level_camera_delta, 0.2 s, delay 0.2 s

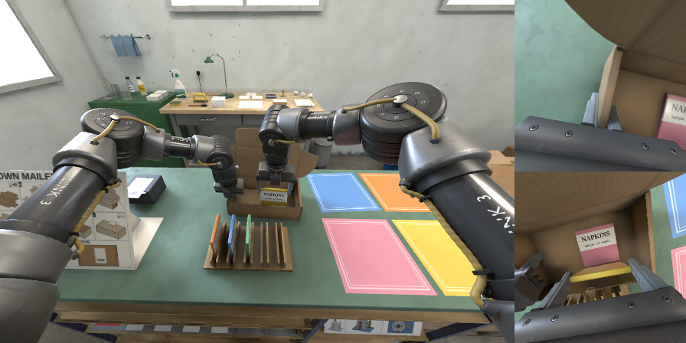R 64 452 462, 2 99 10, 99 -1 -10, 99. L -102 538 519, 3 93 36, 100 1 -9, 9. Base. Head 6 38. Camera 561, 0 62 79, 100 0 0

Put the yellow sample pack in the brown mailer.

R503518527515500499492 L499504501503500501491 B500500500
